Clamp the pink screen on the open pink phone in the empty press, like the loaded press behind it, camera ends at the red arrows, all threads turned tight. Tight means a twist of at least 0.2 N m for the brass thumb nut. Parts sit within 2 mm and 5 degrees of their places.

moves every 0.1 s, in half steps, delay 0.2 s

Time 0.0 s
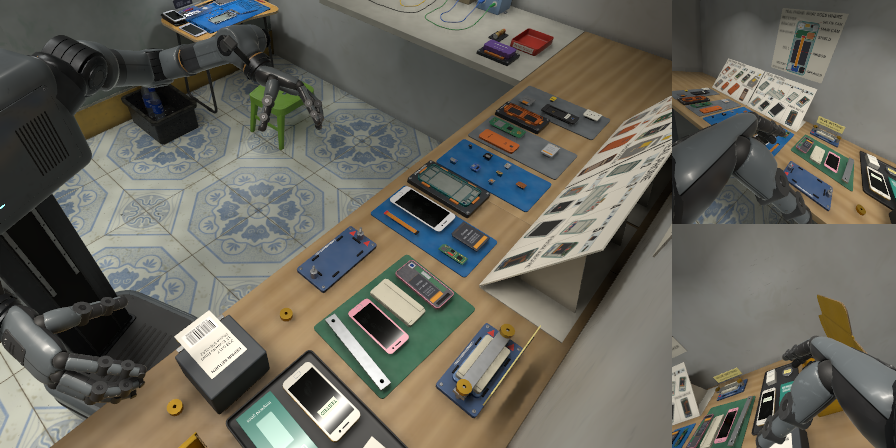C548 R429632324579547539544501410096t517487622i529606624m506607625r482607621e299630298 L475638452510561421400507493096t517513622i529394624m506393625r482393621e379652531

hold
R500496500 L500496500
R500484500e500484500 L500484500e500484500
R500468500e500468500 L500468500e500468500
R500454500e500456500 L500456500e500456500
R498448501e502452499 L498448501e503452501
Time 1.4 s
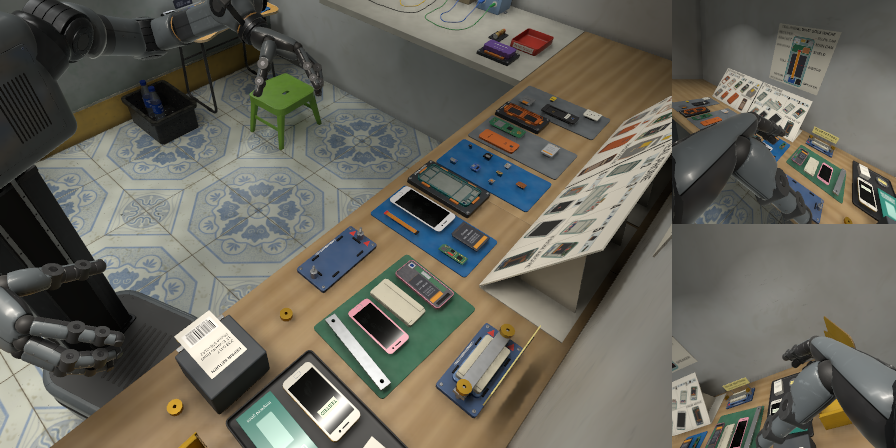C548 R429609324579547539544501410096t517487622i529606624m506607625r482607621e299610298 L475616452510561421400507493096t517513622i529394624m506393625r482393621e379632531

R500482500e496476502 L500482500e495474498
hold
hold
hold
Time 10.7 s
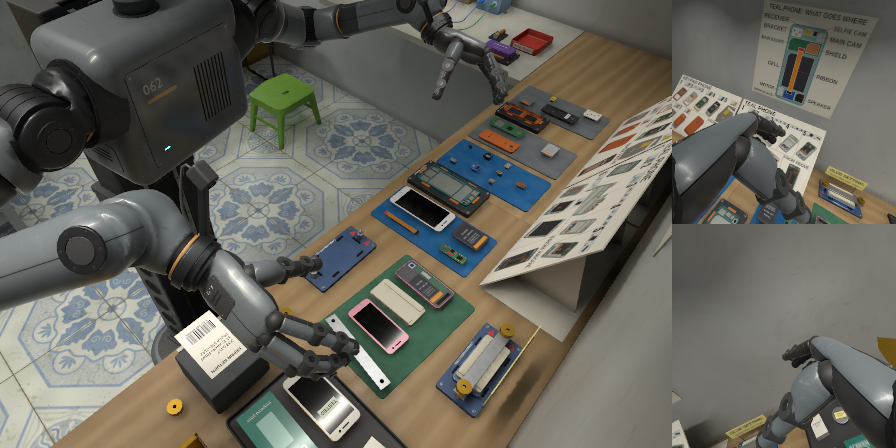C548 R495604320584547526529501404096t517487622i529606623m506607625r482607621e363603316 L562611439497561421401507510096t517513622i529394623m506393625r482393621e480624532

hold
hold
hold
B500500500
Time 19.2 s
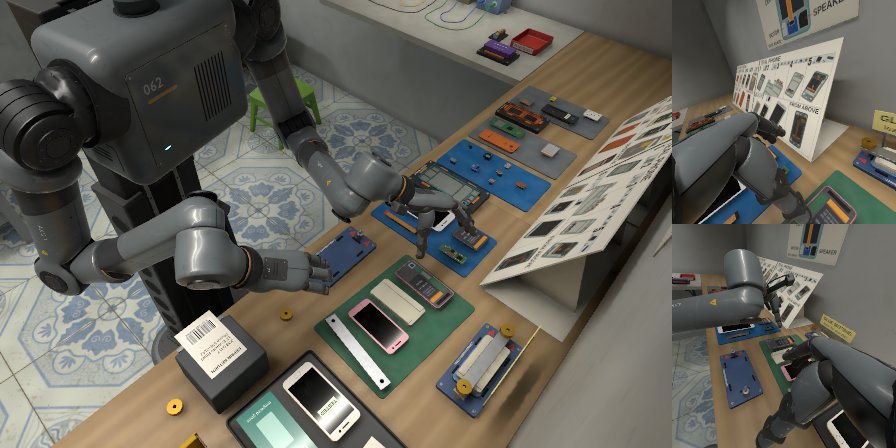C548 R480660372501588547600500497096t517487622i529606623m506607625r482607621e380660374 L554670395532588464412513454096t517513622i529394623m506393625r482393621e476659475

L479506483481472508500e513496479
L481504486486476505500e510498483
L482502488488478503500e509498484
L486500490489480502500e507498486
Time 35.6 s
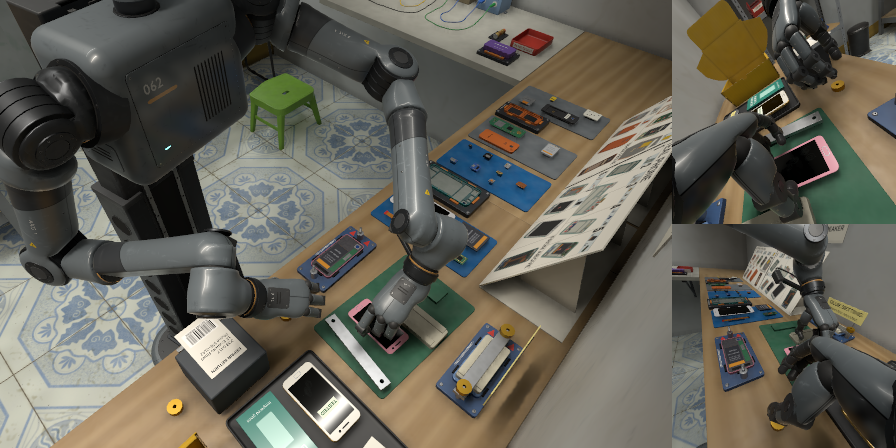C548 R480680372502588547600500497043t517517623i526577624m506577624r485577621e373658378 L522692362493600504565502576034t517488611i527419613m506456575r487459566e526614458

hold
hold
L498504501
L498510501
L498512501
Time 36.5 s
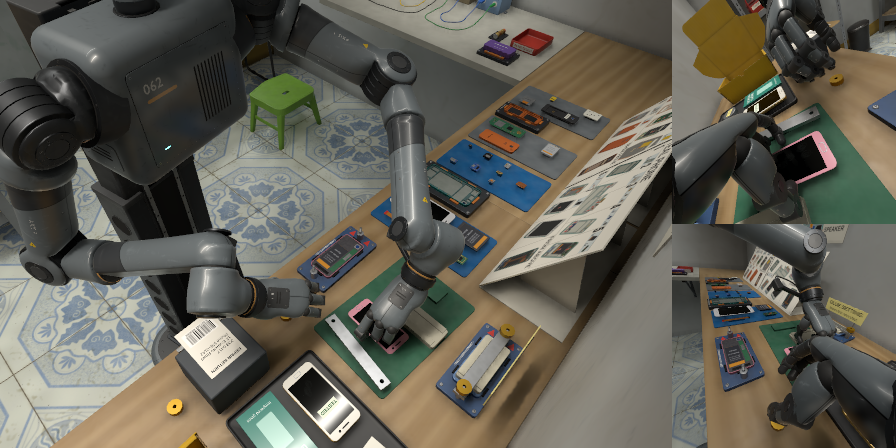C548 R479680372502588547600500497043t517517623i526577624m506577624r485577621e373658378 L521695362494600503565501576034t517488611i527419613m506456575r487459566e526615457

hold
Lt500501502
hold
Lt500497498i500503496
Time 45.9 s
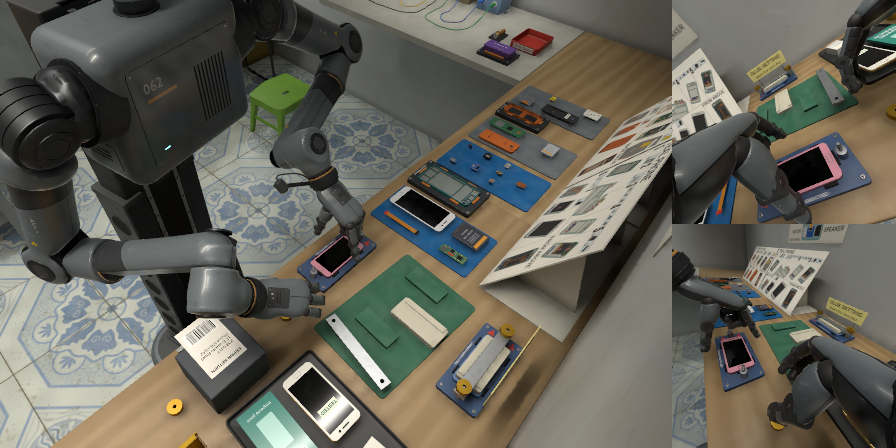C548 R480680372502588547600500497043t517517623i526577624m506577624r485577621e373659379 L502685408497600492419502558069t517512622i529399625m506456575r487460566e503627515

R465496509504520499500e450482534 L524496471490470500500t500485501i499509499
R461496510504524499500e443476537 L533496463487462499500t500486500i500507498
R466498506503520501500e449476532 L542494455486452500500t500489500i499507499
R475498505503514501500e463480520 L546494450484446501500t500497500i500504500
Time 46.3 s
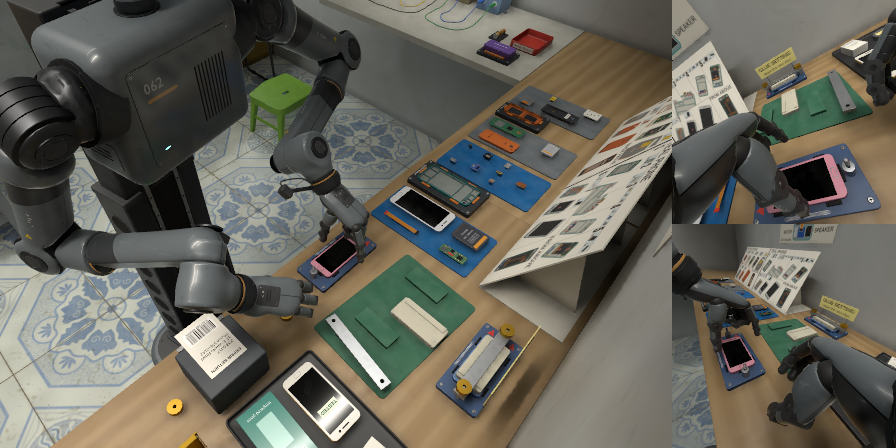C548 R476680373506587548599500488043t517517623i526577624m506577624r485577621e367656384 L505684405497599487412504547054t517502624i528408626m506456575r487460566e501632512

R488498503502508499500e478488507 L548496446483442500500t500492500i499510500m500500499r500500499
Re491496501 L545496445483442500500t500499500i500502500m500500501r500500501
R500500500500500500500 L545494445483442500500t500493500i500506500m500500499r500500499
L546494447483444500500t500501500i500499500m500500501r500500501
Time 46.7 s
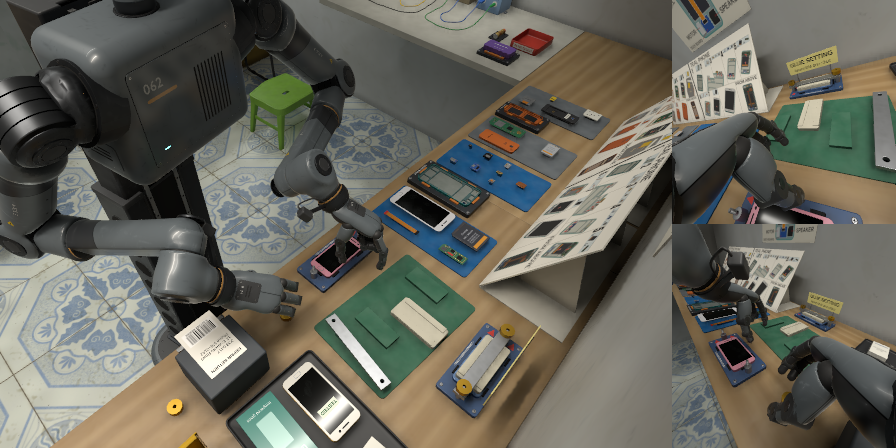C548 R470679374512586549597500476043t517517623i526577624m506577624r485577621e359652389 L515683394504597476401506510040t517492624i527416625m506456574r487460566e498644498

L546496447483444500500e483524405
L545496445482442498500e486516401
L547494444482442498500e483508398
L543494446483446500500e485500399
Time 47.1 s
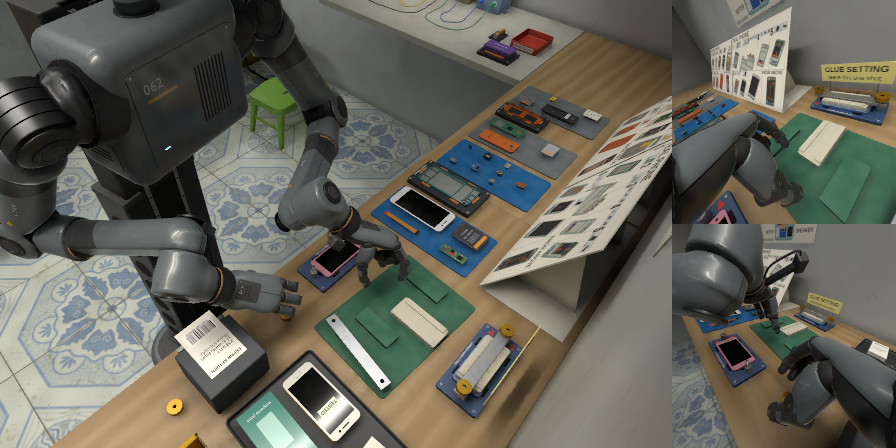C548 R470679374512586549597500476043t517517623i526577624m506577624r485577621e359652389 L525682382515593468406504467036t517490624i527418625m506456575r487460567e494652479

L538494452486452500500
L533496460488458501500
L524496471490470500500
L515498480494480499500
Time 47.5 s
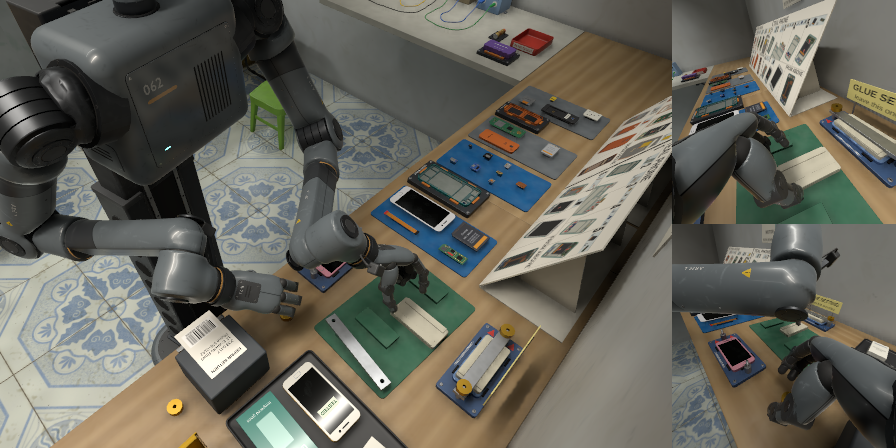C548 R470679374512586549597500476043t517517623i526577624m506577624r485577621e359652389 L535681370529589466426498432037t517491624i527417625m506456575r487460567e490653458

L508498490497490499500
R500500500
hold
hold
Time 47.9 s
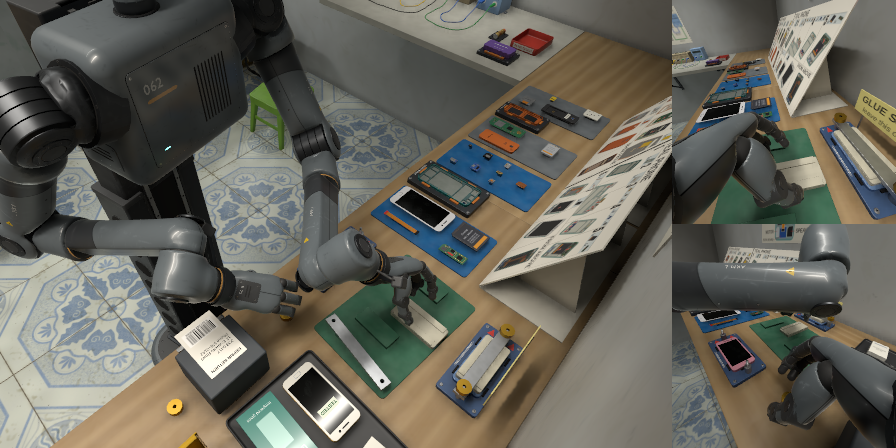C548 R470679374512586549597500476043t517517623i526577624m506577624r485577621e359652389 L539680366535588467439495421037t517491624i527417625m506456575r487460567e489650448

L501514502
L502530503
L505544504
L505550504498500501500
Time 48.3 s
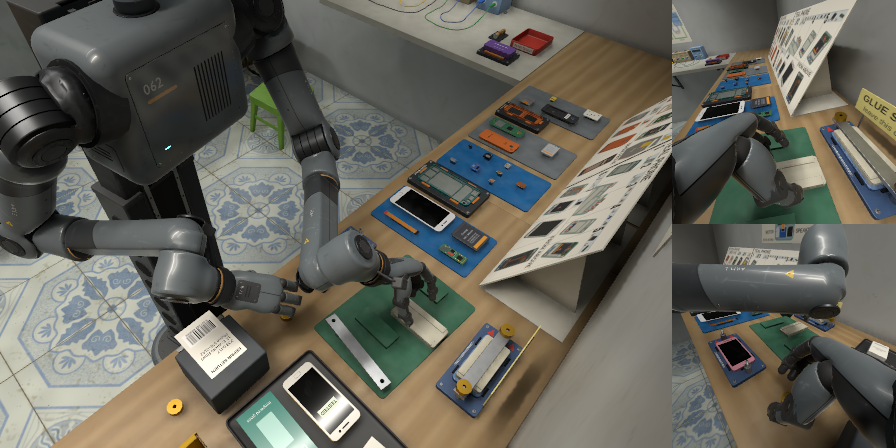C548 R470679374512586549597500476043t517517623i526577624m506577624r485577621e359652389 L539682366535588467439494421037t517491624i527417625m506456575r487460567e489650448

L502542503
L501530502
L501522502
L498518501e504498502
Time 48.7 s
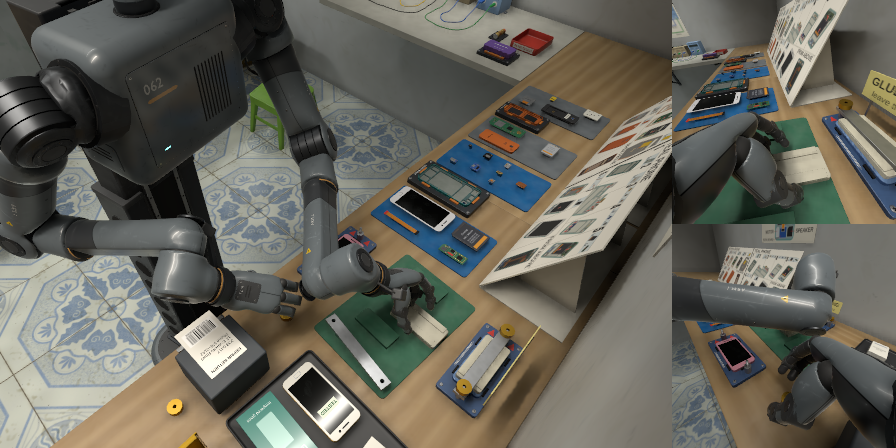C548 R470679374512586549597500476043t517517623i526577624m506577624r485577621e359652389 L540691366534588466439494421037t517491624i527417625m506456575r487460567e487652449

L500510500
hold
hold
hold
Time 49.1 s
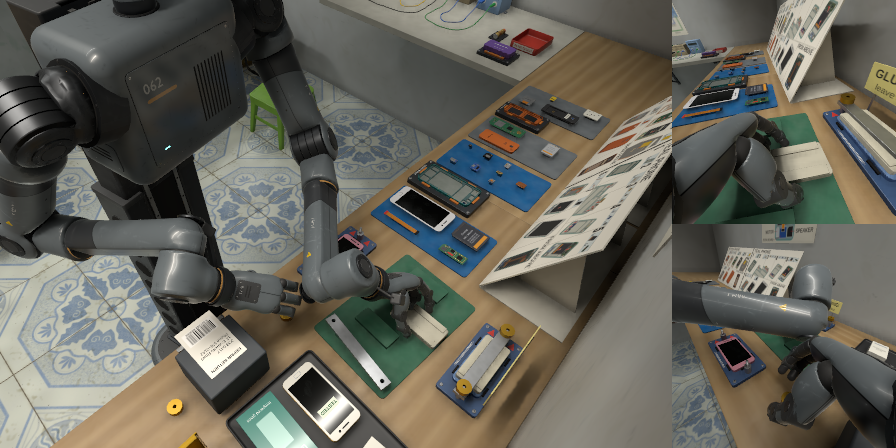C548 R470679374512586549597500476043t517517623i526577624m506577624r485577621e359652389 L540695367535588466439494421037t517491624i527417625m506456575r487460567e488651450

L498502501
L498504501
L500504500
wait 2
L500506500
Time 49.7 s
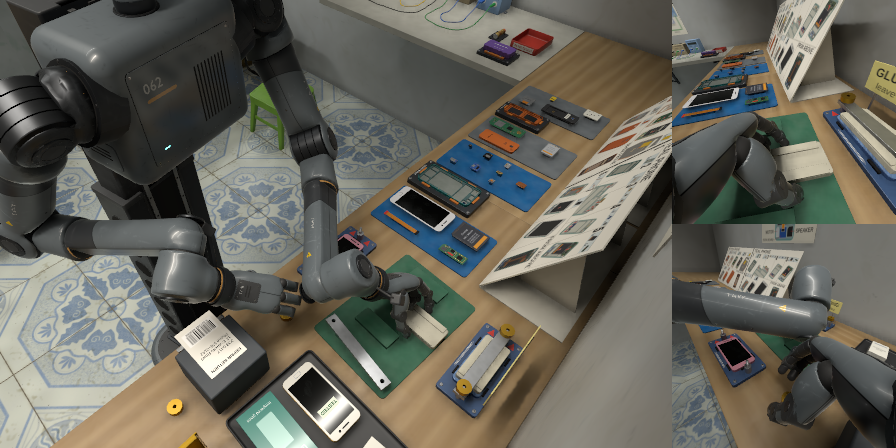C548 R470679374512586549597500476043t517517623i526577624m506577624r485577621e359652389 L540695367534587466439493421038t517491624i527417625m506456575r487460567e488651450

L500508500i500499500
hold
Lt499500500
hold
Lt499500500
Lt499498500i500503500
L501506502t499493500i499509500
L501504502t499500500i500502500
Lt500492500i499509500m500500498r500500498
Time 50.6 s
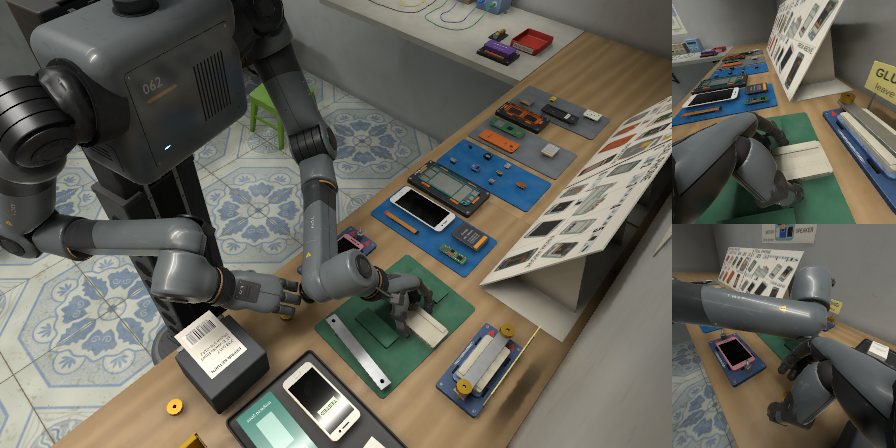C548 R470679374512586549597499476043t517517623i526577624m506577624r485577621e359652389 L540695367535587466439493421037t517490624i527417625m506456575r487460567e488652450

Lt501483498i499516498m500500497r500500497
Lt501477497i498521496m500500497r500500497
Lm500500497r500500497
Lt501478496i499521495m500500497r500500497
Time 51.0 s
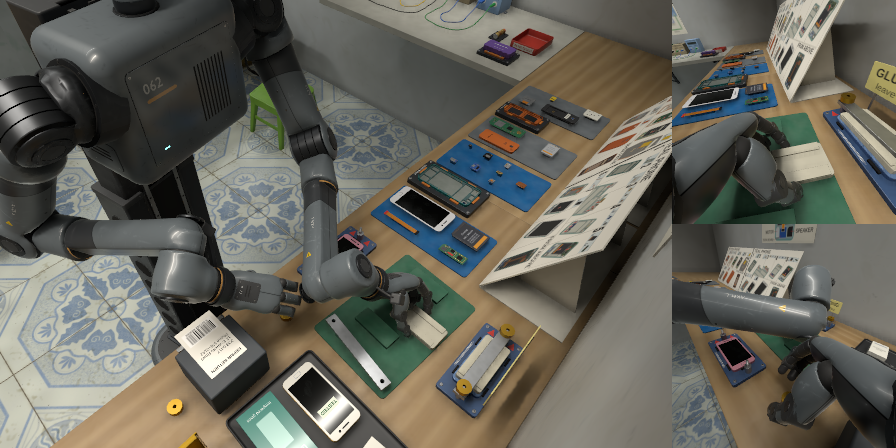C548 R470679374512586549597500476043t517517623i526577624m506577624r485577621e359652389 L540695367535587466439493421030t518486624i526423625m506456573r487460565e488652450

Lm500500497r500500497
L501504502t501478496m500500497r500500497
Lm500500497r500500497
hold
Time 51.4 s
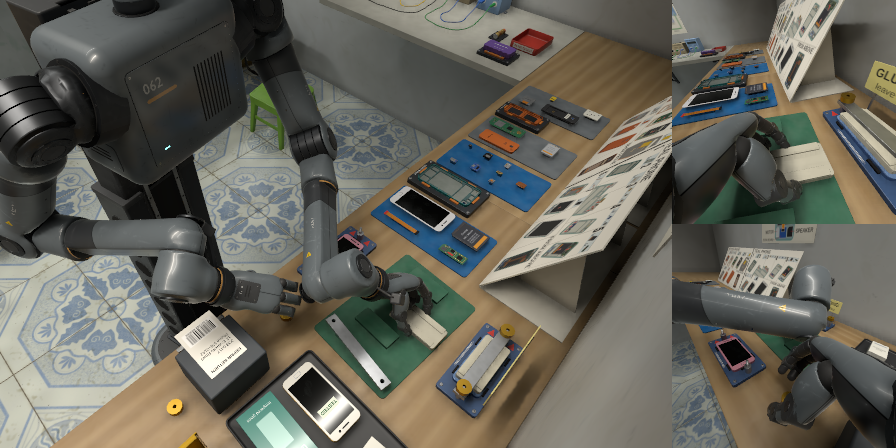C548 R470679374512586549597500476043t517517623i526577624m506577624r485577621e359652389 L540695367534587466439493421029t517486623i526424625m506456570r487460562e488652450

Lm500500497r500499498
hold
hold
L501488502m500499498r500499499
L501472502
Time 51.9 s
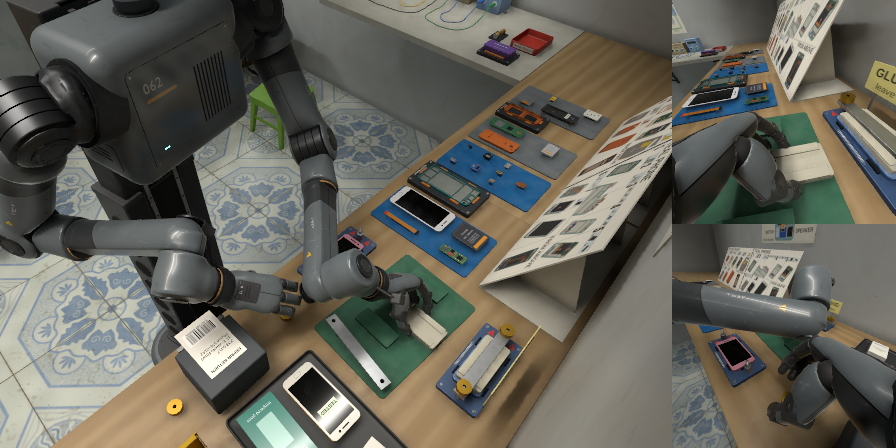C548 R470679374512586549597500476043t517517623i526577624m506577624r485577621e359652389 L540695366534587466439493421029t517486623i526424625m506456565r487459558e488652450

L496454505502506499500
L490448514500514500500
L476460533500530500500t505479496r500499499
L462474550500548500500e514516609
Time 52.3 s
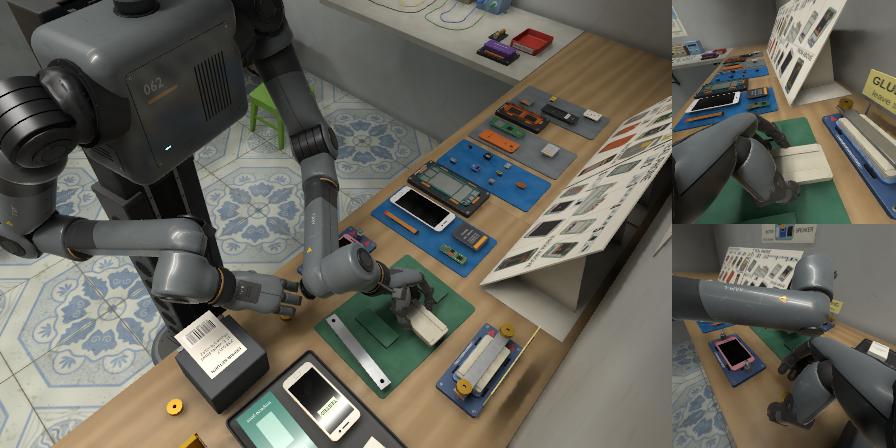C548 R470679374512586549597500476043t517517623i526577624m506577624r485577621e359652389 L540690367534588466437494422029t514485623i526424625m506455563r487458557e488652451

L452486562499560498500e514508634
L451490563499564498500e511494640
L451494563500564500500e510476639
L450494561500564500500t505479497e512460635
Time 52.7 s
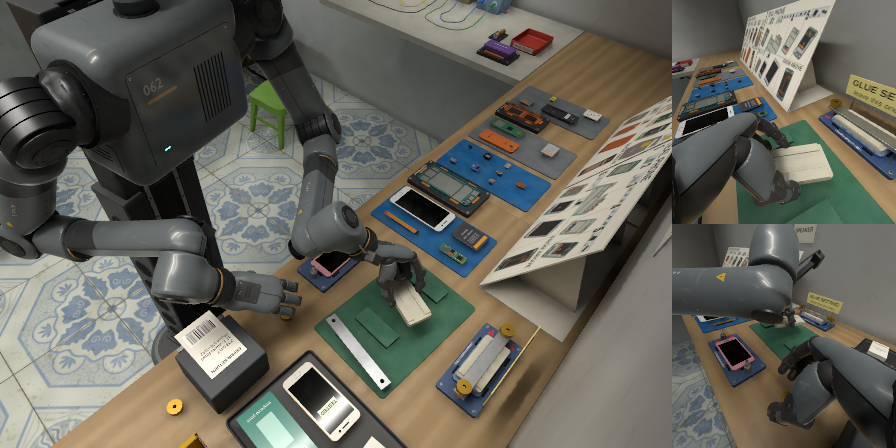C548 R470679374512586549597500476043t517517623i526577624m506577624r485577621e359652389 L532683376522587457416494446029t515485623i526424625m506455563r486457556e490654471

L448492559500564500500e511446630
L450492561500566500500e512430625
L451492560500564500500e514414614
L451492560500564500500e515402601
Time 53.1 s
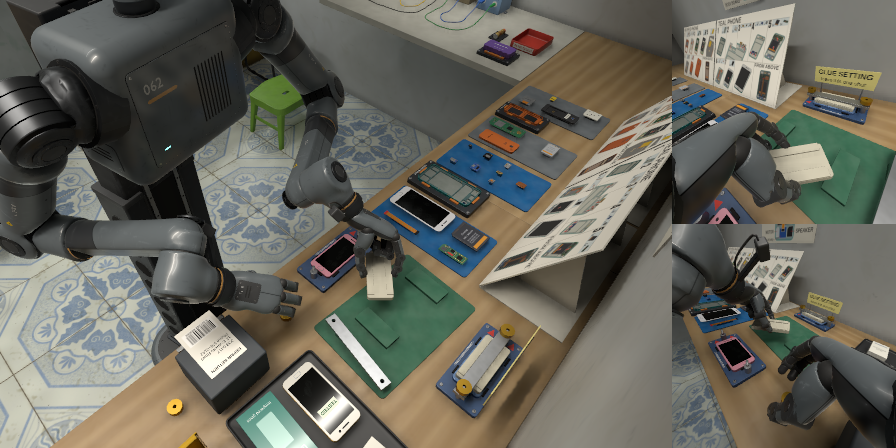C548 R470679374512586549597500476043t517517623i526577624m506577624r485577621e359652389 L521682389500588452401494490030t516485623i526424625m506455563r486457556e492647500

L452494557499564503500e518392587
L454498553499560503500e519392567
L465516541498546501500e511424541
L479534529500530500500
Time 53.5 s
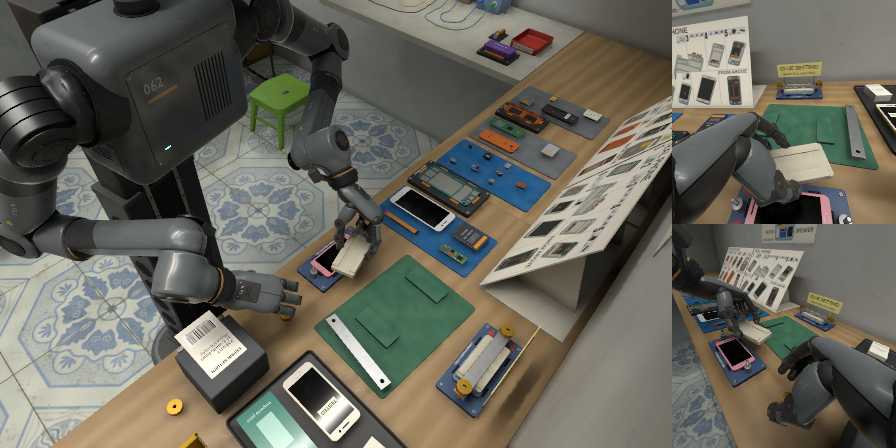C548 R470679374512586549597500476043t517517623i526577624m506577624r485577621e359652389 L509680402478588457407495537030t516485623i526424625m506455563r486457556e495627522

L491542516501514502500
L498534504
L500520500
L500506500500500500500
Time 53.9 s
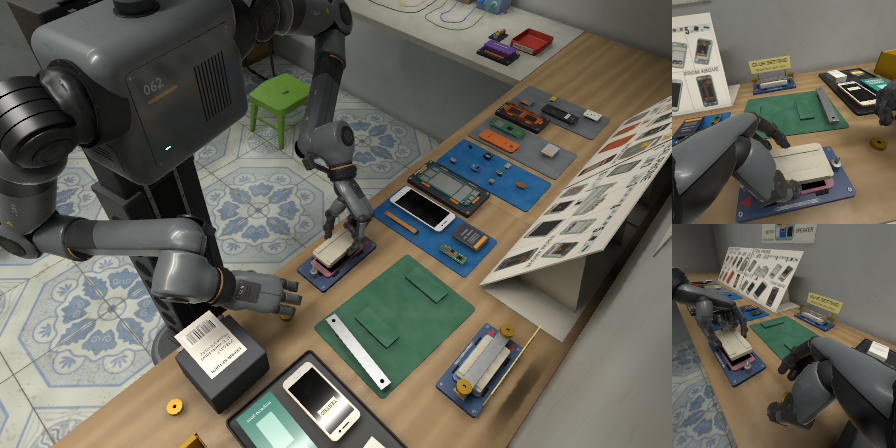C548 R470679374512586549597500476043t517517623i526577624m506577624r485577621e359652389 L503686409468588464419494558030t516485623i526424625m506455563r486457556e496617527

Lt505478496
hold
L502500499
L502504499501500504500
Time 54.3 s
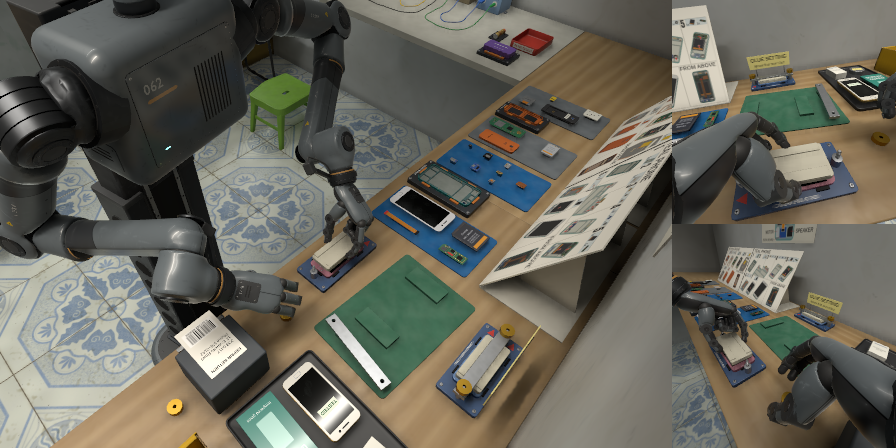C548 R470679374512586549597500476043t517517623i526577624m506577624r485577621e359652389 L503689409468587464419494558030t517485623i526424625m506455563r486457556e496619527

L502510499502500511500
L503512501502500511500
L503512501500500507500
L500510500
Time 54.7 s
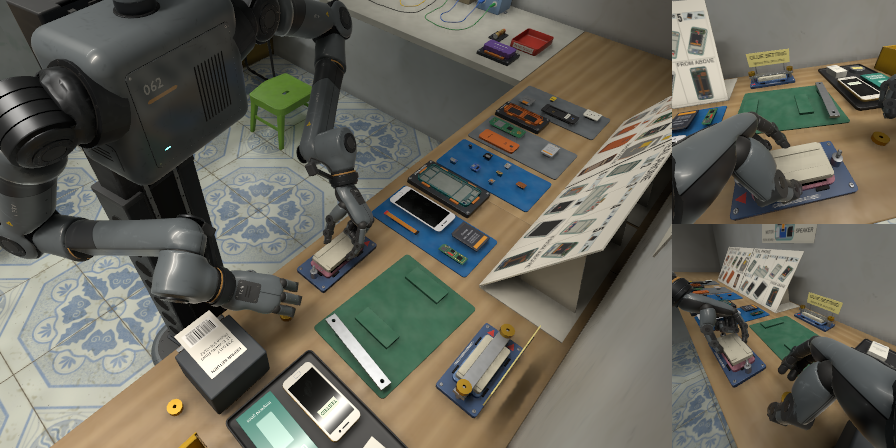C548 R470679374512586549597500476043t517517623i526577624m506577624r485577621e359652389 L503690409464586465419490558030t518486623i526424625m506455563r486457556e497619526

L500508500
hold
hold
hold
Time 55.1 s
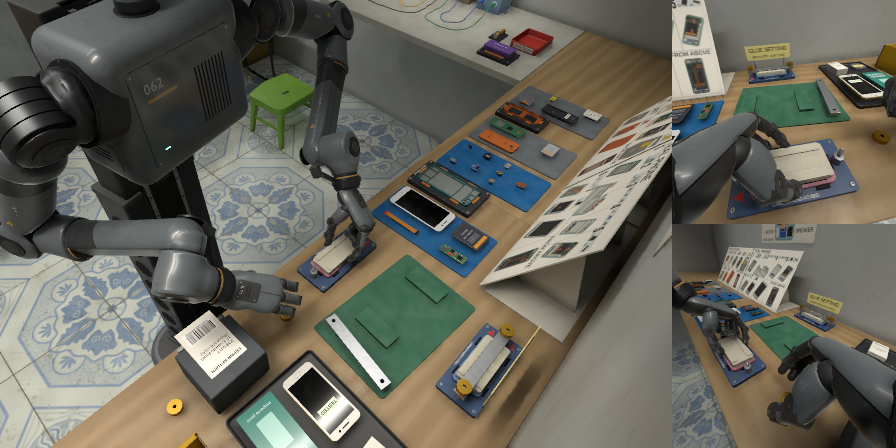C548 R470679374512586549597500476043t517517623i526577624m506577624r485577621e359652389 L503691409462585464420488558030t518486623i526424625m506455563r486457556e497619526

L500500500
L498498501
L499498503
L499498503501502502500
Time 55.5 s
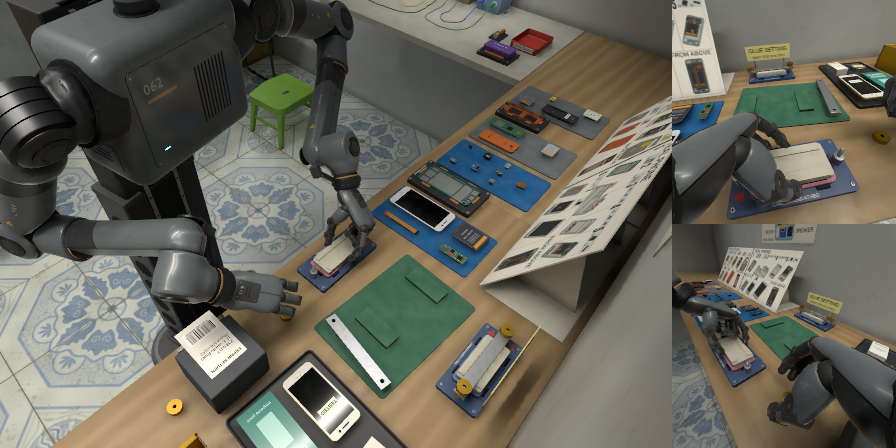C548 R470679374512586549597500476043t517517623i526577624m506577624r485577621e359652389 L503691409462585464420488558030t518486623i526424625m506455563r486457556e497619526

L499502503
L500504500
hold
hold
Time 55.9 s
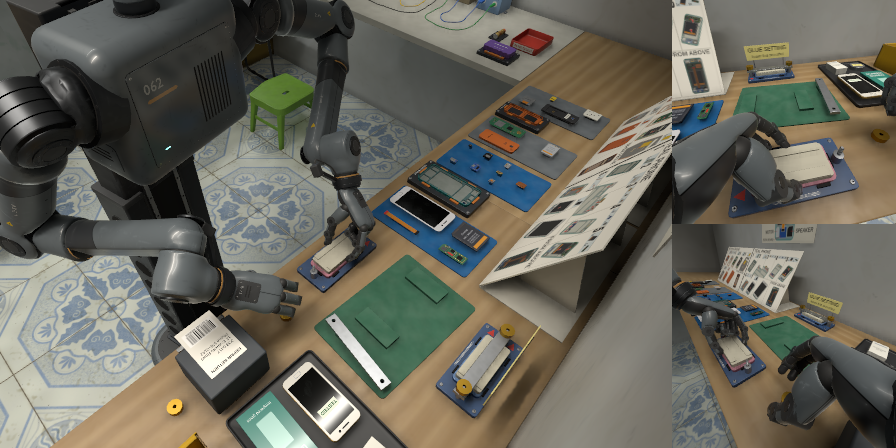C548 R470679374512586549597500476043t517517623i526577624m506577624r485577621e359652389 L503691409461585465420488559030t518486623i526424625m506455563r486457556e498618526

Rt500499500
Rt500496501i500505501m500495499r500499499
Rt500487502i501514502m500483489r501486494
Rt500478500i502520501m500471472r502468476
Rt500476498i502520499m500475462r502466458
Rt500483497i501514497m500486465r501480456
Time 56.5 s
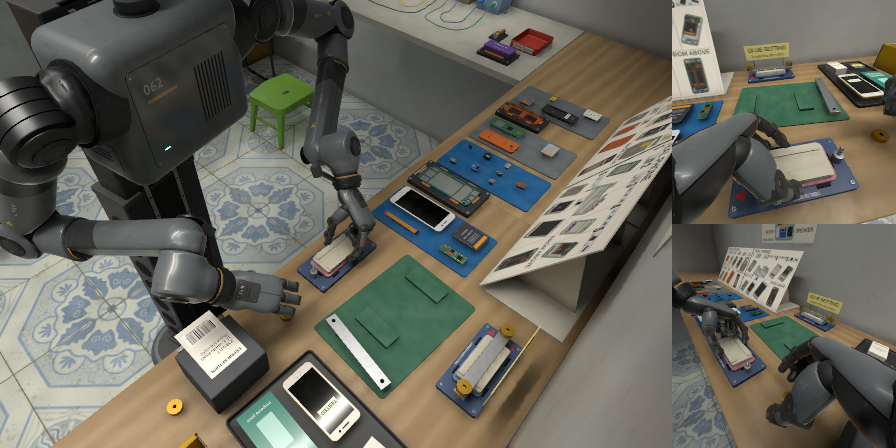C548 R470679374512586549597500476048t517512624i527583626m506570621r485573619e359652389 L503691409461585465420488559030t518486623i526424625m506455563r486457556e498618526

Rm500495483r500494475
Rm500498493r500499491
Rm500500496r500501496
Rt500502501i499493501 Lt502483498i499516497
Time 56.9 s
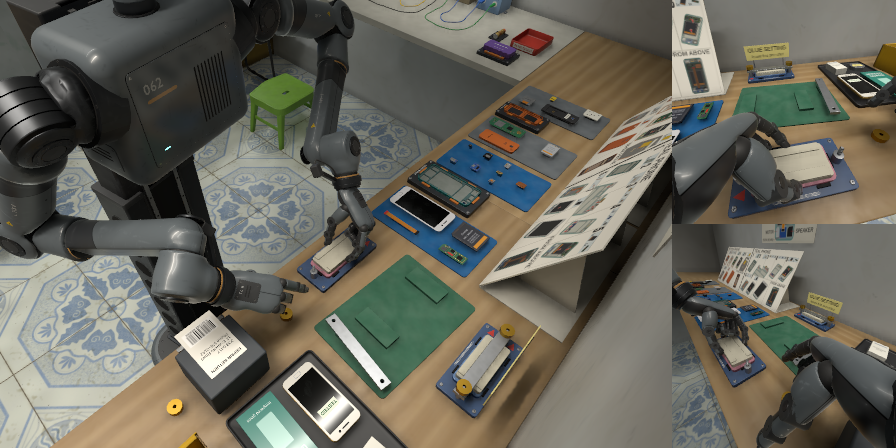C548 R470679374512586549597500476070t516488622i529604624m506544579r487539571e359652389 L503691409461585465420488559030t518486623i526424625m506455563r486457556e498618526

Rt501508502i499487502 Lt501494500i500505500
Rt500511502i498485501r500500499 Lt500501500i500499500
Rt500511501i499488500 Lt500501500i500499500
Rt500512500i499490500 Lt500501500i500498500
